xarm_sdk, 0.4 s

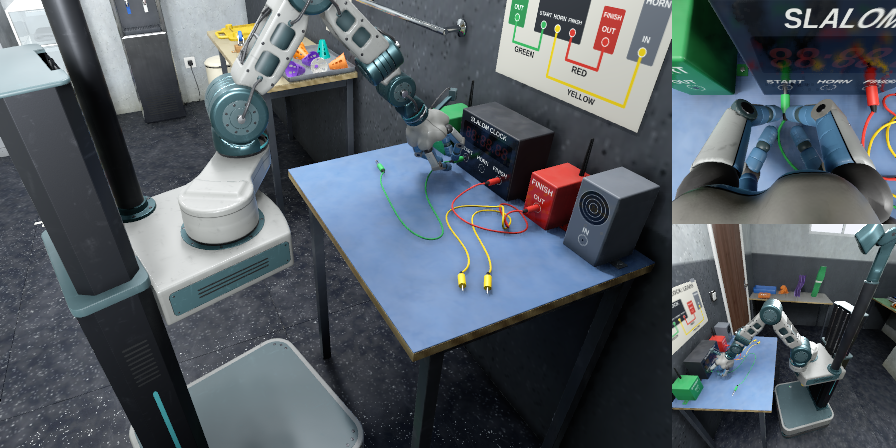R 663 -23 54, 59 -15 -79, -72 -54 -43, 24, tips 0 -16 157, 16 0 157, 0 26 158, -27 0 158. Base. Camera -185 -718 614, 47 66 -58, 80 -60 -4
arm.set_servo_cartesian([662.8, -23.4, 53.9, -151.4, -25.3, -66.1])
arm.set_gripper_position(126)
arm.move_thumb(0.0, -16.4, 157.4)
arm.move_index(16.1, 0.0, 156.9)
arm.move_middle(0.0, 26.3, 157.5)
arm.move_ring(-26.6, 0.0, 157.7)
base.move(0.0, 0.0, 0.0)

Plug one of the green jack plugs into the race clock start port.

arm.set_servo_cartesian([655.3, -21.5, 47.8, -155.9, -22.3, -64.3])
arm.set_gripper_position(128)
arm.move_thumb(0.0, -15.9, 157.8)
arm.move_index(15.6, 0.0, 157.4)
arm.move_middle(0.0, 26.0, 157.4)
arm.move_ring(-27.2, 0.0, 156.9)
